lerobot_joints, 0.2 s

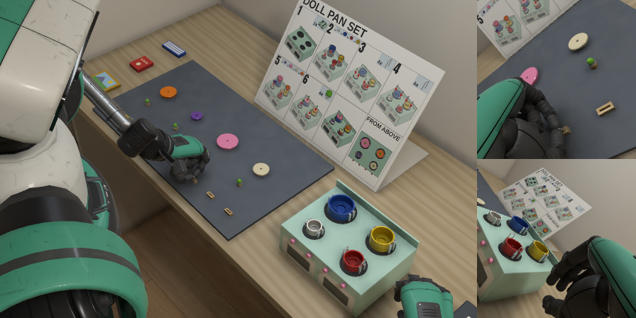R joints 23 22 -1 83 84 -74 -70, 538 -172 136, 21 46 -86, 36 79 50, 12, tips 15 33 124, 21 60 125, 4 61 125, -12 61 122, -28 63 109. L joints -6 81 -43 129 -5 -59 106, 323 330 16, 6 2 -100, -91 -41 -6, 0, tips 17 -38 106, 19 -51 108, 7 -44 71, -9 -40 63, -21 -40 57. Torso joints 292. Base. Camera 99 -584 1029, 24 66 -71, 94 -34 0
{"right_j1.pos": 23.1, "right_j2.pos": 22.0, "right_j3.pos": -1.4, "right_j4.pos": 82.6, "right_j5.pos": 83.7, "right_j6.pos": -74.0, "right_j7.pos": -70.0, "right_grip.pos": 13, "right_thumb_x.pos": 14.8, "right_thumb_y.pos": 33.1, "right_thumb_z.pos": 124.2, "right_index_x.pos": 21.0, "right_index_y.pos": 59.9, "right_index_z.pos": 125.4, "right_middle_x.pos": 4.0, "right_middle_y.pos": 60.7, "right_middle_z.pos": 125.3, "right_ring_x.pos": -12.5, "right_ring_y.pos": 61.3, "right_ring_z.pos": 121.8, "right_little_x.pos": -27.6, "right_little_y.pos": 62.7, "right_little_z.pos": 109.4, "left_j1.pos": -6.1, "left_j2.pos": 81.3, "left_j3.pos": -43.2, "left_j4.pos": 128.9, "left_j5.pos": -4.6, "left_j6.pos": -59.5, "left_j7.pos": 105.8, "left_grip.pos": 0, "left_thumb_x.pos": 17.4, "left_thumb_y.pos": -37.5, "left_thumb_z.pos": 106.4, "left_index_x.pos": 19.1, "left_index_y.pos": -51.3, "left_index_z.pos": 108.0, "left_middle_x.pos": 6.6, "left_middle_y.pos": -43.8, "left_middle_z.pos": 70.8, "left_ring_x.pos": -9.4, "left_ring_y.pos": -40.5, "left_ring_z.pos": 63.2, "left_little_x.pos": -21.2, "left_little_y.pos": -40.0, "left_little_z.pos": 57.0, "t1.pos": 291.9, "forward.pos": 0.0, "left.pos": 0.0, "turn_left.pos": 0.0}

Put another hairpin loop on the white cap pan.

{"right_j1.pos": 23.1, "right_j2.pos": 22.0, "right_j3.pos": -1.4, "right_j4.pos": 82.6, "right_j5.pos": 83.7, "right_j6.pos": -74.0, "right_j7.pos": -70.0, "right_grip.pos": 13, "right_thumb_x.pos": 14.6, "right_thumb_y.pos": 32.8, "right_thumb_z.pos": 123.8, "right_index_x.pos": 21.0, "right_index_y.pos": 59.8, "right_index_z.pos": 125.0, "right_middle_x.pos": 4.0, "right_middle_y.pos": 60.8, "right_middle_z.pos": 125.3, "right_ring_x.pos": -12.5, "right_ring_y.pos": 61.2, "right_ring_z.pos": 121.9, "right_little_x.pos": -27.6, "right_little_y.pos": 63.2, "right_little_z.pos": 109.4, "left_j1.pos": -6.0, "left_j2.pos": 82.8, "left_j3.pos": -42.8, "left_j4.pos": 130.2, "left_j5.pos": -3.6, "left_j6.pos": -59.8, "left_j7.pos": 106.1, "left_grip.pos": 0, "left_thumb_x.pos": 17.5, "left_thumb_y.pos": -38.9, "left_thumb_z.pos": 106.6, "left_index_x.pos": 19.0, "left_index_y.pos": -50.6, "left_index_z.pos": 107.5, "left_middle_x.pos": 6.6, "left_middle_y.pos": -43.8, "left_middle_z.pos": 70.6, "left_ring_x.pos": -10.4, "left_ring_y.pos": -40.5, "left_ring_z.pos": 62.4, "left_little_x.pos": -21.0, "left_little_y.pos": -40.0, "left_little_z.pos": 56.9, "t1.pos": 291.9, "forward.pos": 0.0, "left.pos": 0.0, "turn_left.pos": 0.0}
